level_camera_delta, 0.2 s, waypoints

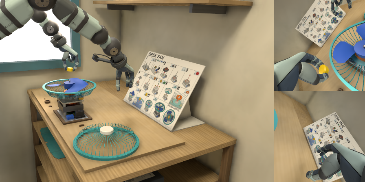R -43 306 1040, 0 100 -1, 57 0 82, 59, tips 12 3 104, 20 75 105, 5 75 105, -8 34 55. L -309 275 1213, -10 99 -6, -89 -12 -44, 20, tips 13 -22 104, 20 -55 106, 5 -53 105, -8 -36 47. Base. Camera 469, 1 30 96, 100 -4 0

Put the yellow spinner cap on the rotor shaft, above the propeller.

R500500500500500500500t500500500i500500500m500500500r500500500 L512470456498515502485t501486496i500509498m501505498r500501501 B500500500
